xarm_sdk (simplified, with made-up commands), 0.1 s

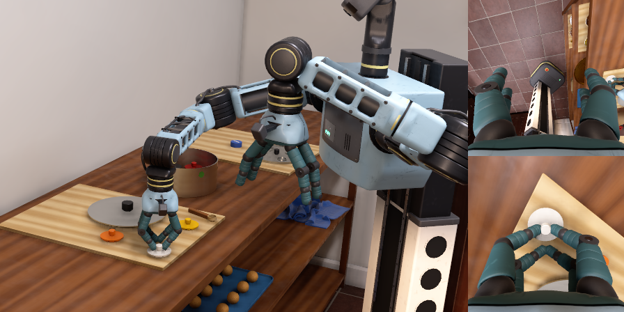R 514 -80 813, 0 0 -100, 99 -12 0, 9, tips 19 -13 129, 19 13 130, -19 5 127, -19 -5 127. L 402 349 1107, -1 0 -100, 63 -78 0, 112, tips 19 66 131, 19 -66 131, -19 -66 131, -19 66 131. Base. Camera 854 1457 1536, -30 -90 -30, -95 30 6
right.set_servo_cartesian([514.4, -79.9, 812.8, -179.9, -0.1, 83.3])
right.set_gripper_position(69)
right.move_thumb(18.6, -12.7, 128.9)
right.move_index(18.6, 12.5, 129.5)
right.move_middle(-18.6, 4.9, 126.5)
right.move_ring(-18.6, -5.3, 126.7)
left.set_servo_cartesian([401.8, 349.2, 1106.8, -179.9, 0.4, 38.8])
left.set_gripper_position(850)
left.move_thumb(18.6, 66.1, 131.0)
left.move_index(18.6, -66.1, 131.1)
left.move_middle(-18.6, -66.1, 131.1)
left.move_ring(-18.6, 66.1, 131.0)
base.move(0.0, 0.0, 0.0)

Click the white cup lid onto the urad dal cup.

right.set_servo_cartesian([511.8, -89.3, 826.2, -180.3, 0.1, 82.3])
right.set_gripper_position(0)
right.move_thumb(18.5, 6.0, 119.9)
right.move_index(18.6, -17.1, 112.4)
right.move_middle(-18.6, -16.3, 112.9)
right.move_ring(-18.6, 16.3, 113.1)
left.set_servo_cartesian([401.8, 349.0, 1106.8, -179.8, 0.3, 38.8])
base.move(0.0, 0.1, 0.0)
